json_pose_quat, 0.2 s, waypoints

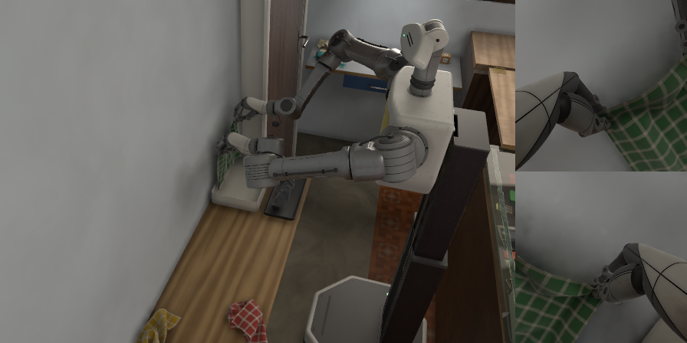R 711 -292 260, 64 0 -77, 77 0 64, 0, tips 18 46 135, 29 52 135, 7 52 136, -12 51 131. L 709 -101 237, 64 -7 -77, -77 -1 -64, 0, tips 17 -42 135, 24 -52 135, 7 -51 134, -11 -52 131. Base. Camera 178 1222 1371, 21 -72 -66, -96 -29 1
{"right": {"position": [0.711, -0.292, 0.260], "rotation": [0.241, 0.664, 0.665, 0.243], "gripper": 0.000, "thumb": [0.018, 0.046, 0.135], "index": [0.029, 0.052, 0.135], "middle": [0.007, 0.052, 0.136], "ring": [-0.012, 0.051, 0.131]}, "left": {"position": [0.709, -0.101, 0.237], "rotation": [0.218, -0.659, 0.670, -0.264], "gripper": 0.000, "thumb": [0.017, -0.042, 0.135], "index": [0.024, -0.052, 0.135], "middle": [0.007, -0.051, 0.134], "ring": [-0.011, -0.052, 0.131]}, "base": [0.000, 0.000, 0.000]}

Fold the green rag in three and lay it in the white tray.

{"right": {"thumb": [0.021, 0.073, 0.123], "index": [0.021, 0.038, 0.129], "middle": [0.006, 0.043, 0.132]}, "left": {"thumb": [0.021, -0.070, 0.123], "index": [0.021, -0.038, 0.128], "middle": [0.006, -0.043, 0.131], "ring": [-0.012, -0.052, 0.131]}}
